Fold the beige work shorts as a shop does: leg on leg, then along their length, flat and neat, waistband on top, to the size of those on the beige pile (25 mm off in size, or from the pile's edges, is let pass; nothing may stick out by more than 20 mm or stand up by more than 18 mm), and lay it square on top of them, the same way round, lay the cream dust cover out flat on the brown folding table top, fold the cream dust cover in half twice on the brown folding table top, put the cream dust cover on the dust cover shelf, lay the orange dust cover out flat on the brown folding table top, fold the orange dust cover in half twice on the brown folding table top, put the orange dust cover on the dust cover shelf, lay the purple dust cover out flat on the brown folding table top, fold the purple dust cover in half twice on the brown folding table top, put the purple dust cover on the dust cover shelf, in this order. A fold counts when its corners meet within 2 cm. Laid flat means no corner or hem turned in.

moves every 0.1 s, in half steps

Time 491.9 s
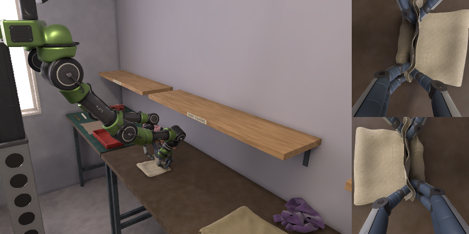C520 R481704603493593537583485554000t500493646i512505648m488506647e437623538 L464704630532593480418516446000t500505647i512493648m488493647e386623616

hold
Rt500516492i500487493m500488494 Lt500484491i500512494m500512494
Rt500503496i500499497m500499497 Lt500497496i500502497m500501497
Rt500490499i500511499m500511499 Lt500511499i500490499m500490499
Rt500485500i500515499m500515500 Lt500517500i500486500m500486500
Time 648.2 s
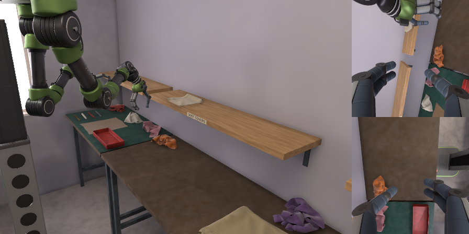C520 R448624637511598486422500438055t500464645i512535646m488535646e408588551 L395599662589531533477594475059t500539646i512462646m488462647e331604573

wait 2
R500500497 L499500496
R500506497e501506502 L499506496e500508500
R500516497e501516502 L499516496e500518500
R499526496e500528500 L500526497e500528503
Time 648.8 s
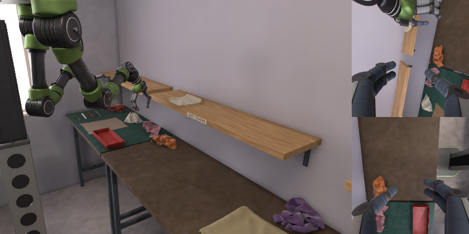C520 R448626637511598487422500438055t500464645i512535646m488535646e409589551 L395600662589531533477594475059t500539646i512462646m488462647e331605573

R499536496e500538500 L500536497e500540503
R499546496e500548500 L500546497e501548502
R500558497e500554500 L498556497e499554498
R500566497e500558500 L498566497e499556496
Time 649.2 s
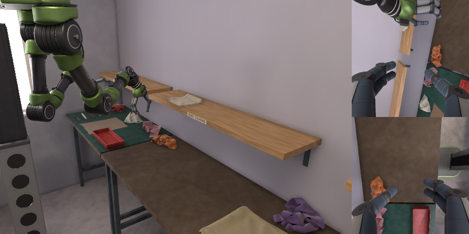C520 R448632637511598487422500438055t500464645i512535646m488535646e409596551 L395607662589531533477594475059t500539646i512462646m488462647e331612573

R500566497e500558500 L498566497e499558496
R498562497e500558500 L500562497e499558498
R498556497e500558500 L500556497e500558500
R498556497e500556500 L500556497e500558503
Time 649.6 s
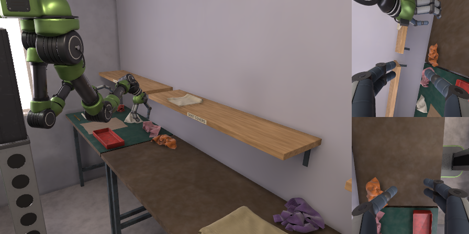C520 R448643637511598486422500438055t500464645i512535646m488535646e408605551 L395617662589530533477594475059t500539646i512462646m488462647e331621572

R500556497e501556502 L499556496e500558500
R500558497e501556502 L499558496e500558500
R500554497e501556502 L499556496e501558502
R499556498e501556502 L499556498e501558502
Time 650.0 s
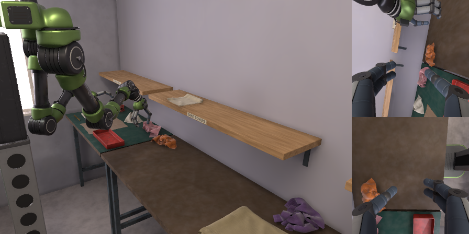C520 R448652637511598486422500438055t500464645i512535646m488535646e408614551 L395626662589531533477594475059t500539646i512462646m488462647e331630572

R499554498e501556502 L499554498e500558503
R499554498e501556502 L499554498e500558503
R499556496e500558500 L499556496e500558500
R499556496e500558500 L499554496e501558502
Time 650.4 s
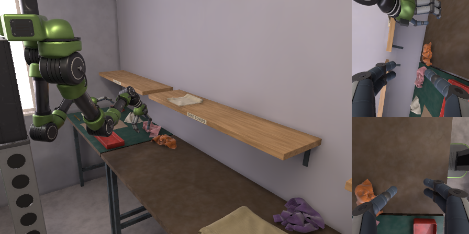C520 R448661637511598487422500438055t500464645i512535646m488535646e408623551 L395635662589530533477594475059t500539646i512462646m488462647e331639572

R499554496e500558500 L499554496e500558503
R500556497e501556502 L500556497e500558503
R499554498e501556502 L499554498e500558503
R499556498e501556502 L499556498e501558502
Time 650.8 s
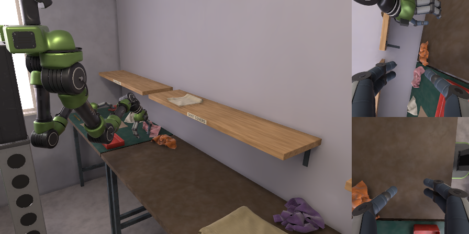C520 R448670637511598486422500438055t500464645i512535646m488535646e408632551 L395644662589531533477594475059t500539646i512462646m488462647e331648572

R499556498e500556500 L499556498e500558500
R500554497e500556500 L499554496e501558502
R500556497e500558500 L499556496e500558500
R500556497e500558500 L499556496e501558502
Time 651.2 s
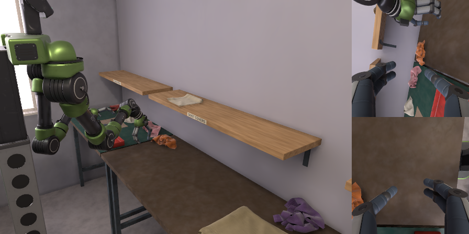C520 R448679637511598487422500438055t500464645i512535646m488535646e408641551 L395653662589530533477594475059t500539646i512462646m488462647e331657572

R499556496e500558500 L500556497e500558500
R498556497e500556500 L499556498e501558502
R499554498e500556500 L499554498e500558503
R499556498e501556502 L499556498e501558502
